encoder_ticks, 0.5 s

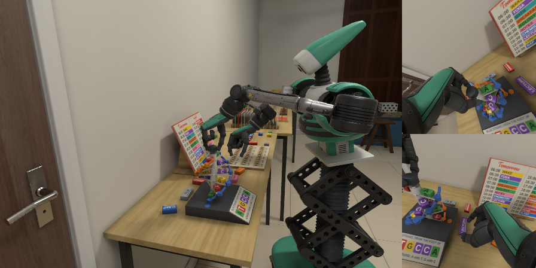R joints 103 13 -96 115 -133 89 -42, 445 116 155, 18 41 -89, 91 -41 -1, 17, tips 15 25 125, 15 70 125, 6 44 74, -10 40 66, -21 39 60. L joints 119 71 -99 111 82 -63 29, 543 264 233, 1 1 -100, -97 24 -1, 15, tips 17 -27 124, 14 -68 126, 7 -45 62, -10 -43 55, -22 -42 51. Torso joints 212. Base. Camera 532 1167 519, 6 -97 -25, -100 -5 -4
3217,2197,951,3358,531,3059,1572,17,15,25,125,15,70,125,6,44,74,-10,40,66,-21,39,60,3404,2855,919,3305,2979,1327,2375,15,17,-27,124,14,-68,126,7,-45,62,-10,-43,55,-22,-42,51,212,0,0,2048

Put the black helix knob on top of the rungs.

3217,2197,951,3362,531,3061,1574,17,15,25,125,15,68,125,6,43,74,-10,40,66,-21,39,60,3413,2876,926,3386,2926,1273,2500,26,16,-17,124,15,-75,125,7,-44,66,-10,-42,57,-21,-41,51,212,0,0,2048
